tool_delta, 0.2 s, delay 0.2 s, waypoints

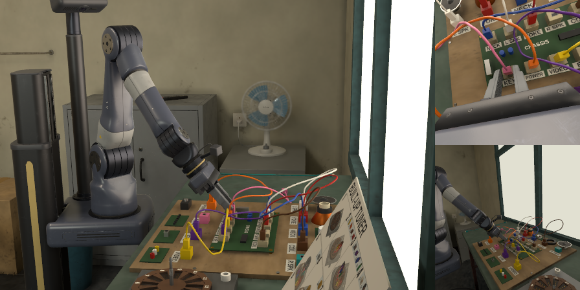R 20 480 1430, 63 77 -10, -16 0 -99, 24. Base. Camera 1317, 0 22 98, 100 2 0

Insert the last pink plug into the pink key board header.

R500500487500500500500 B500500500
